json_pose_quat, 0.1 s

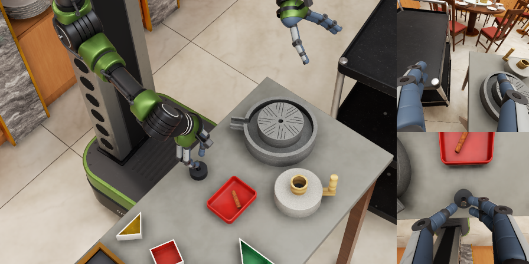R 428 -222 85, 16 -1 -99, -3 -100 0, 19, tips 0 -19 145, 12 17 147, -12 18 146. L 540 217 210, 85 -7 -52, -6 -100 3, 126, tips 0 75 145, 12 -74 147, -12 -74 147. Base. Camera 1087 -926 1624, -38 42 -83, 80 60 -6
{"right": {"position": [0.428, -0.222, 0.085], "rotation": [0.003, 0.997, -0.016, 0.080], "gripper": 0.019, "thumb": [0.000, -0.019, 0.145], "index": [0.012, 0.017, 0.147], "middle": [-0.012, 0.018, 0.146]}, "left": {"position": [0.540, 0.217, 0.210], "rotation": [0.029, 0.873, -0.021, 0.487], "gripper": 0.126, "thumb": [0.000, 0.075, 0.145], "index": [0.012, -0.074, 0.147], "middle": [-0.012, -0.074, 0.147]}, "base": [0.000, 0.000, 0.000]}

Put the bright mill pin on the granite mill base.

{"right": {"position": [0.427, -0.220, 0.067], "rotation": [0.002, 0.997, -0.016, 0.080], "gripper": 0.015, "thumb": [0.000, -0.015, 0.145], "index": [0.012, 0.013, 0.147], "middle": [-0.012, 0.015, 0.146]}}
